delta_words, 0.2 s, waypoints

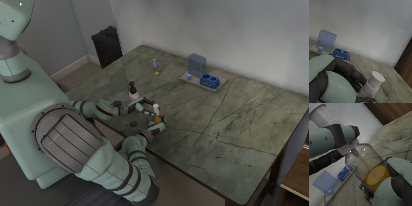R -93 800 879, 1 0 100, 99 13 -1, 0, tips -17 19 86, 18 30 65, 4 25 61. L -98 730 826, 85 35 -39, -43 4 -90, 19, tips 13 -22 105, 18 -54 106, 3 -54 106. Base. Camera 887, -9 64 76, 99 14 0

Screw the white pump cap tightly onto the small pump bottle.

R right 0 tipaway 0 open 1t500500500i500501494m500502493 L right 0 tipaway 0 close 19t505461479i499523488m501512493 B500500500
